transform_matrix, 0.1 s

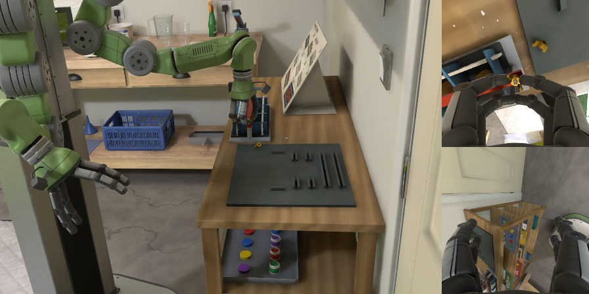R 335 -313 129, 56 22 -80, -73 -32 -60, 126, tips 18 -74 147, 18 74 147, -18 74 147, -18 -74 147. L 417 343 62, 0 0 -100, -7 -100 0, 9, tips 18 12 130, 18 -13 130, -18 -6 129, -18 6 130. Base. Camera 937 -977 640, -38 82 -42, 92 39 -6
right matrix: 0.388 -0.732 0.560 0.335 -0.922 -0.322 0.217 -0.313 0.022 -0.600 -0.799 0.129; gripper: 0.126; thumb: 0.018 -0.074 0.147; index: 0.018 0.074 0.147; middle: -0.018 0.074 0.147; ring: -0.018 -0.074 0.147
left matrix: 0.997 -0.071 -0.002 0.417 -0.071 -0.997 0.001 0.343 -0.002 -0.001 -1.000 0.062; gripper: 0.009; thumb: 0.018 0.012 0.130; index: 0.018 -0.013 0.130; middle: -0.018 -0.006 0.129; ring: -0.018 0.006 0.130
base: 0.000 0.000 0.000

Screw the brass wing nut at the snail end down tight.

right matrix: 0.388 -0.733 0.560 0.335 -0.922 -0.322 0.217 -0.312 0.021 -0.600 -0.800 0.129
left matrix: 1.000 -0.028 0.005 0.417 -0.028 -1.000 -0.003 0.342 0.005 0.003 -1.000 0.063; gripper: 0.000; thumb: 0.018 0.010 0.129; index: 0.018 -0.008 0.128; middle: -0.018 -0.002 0.127; ring: -0.018 0.002 0.128
